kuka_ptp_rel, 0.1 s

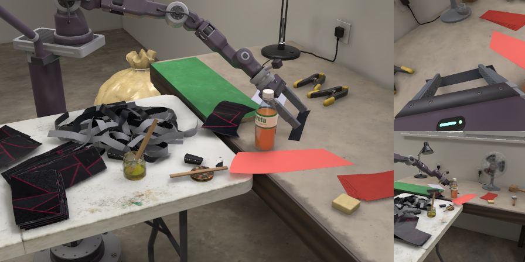R joints -25 97 -29 39 -10 2 -130, 832 118 37, 75 -1 -66, -1 -100 0, 108. Camera 1018 -1301 742, -31 82 -48, 94 35 0

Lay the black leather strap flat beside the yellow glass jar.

PTP_REL {A1 0.33, A2 1.09, A3 -0.24, A4 -1.90, A5 -0.36, A6 0.78, A7 0.53}
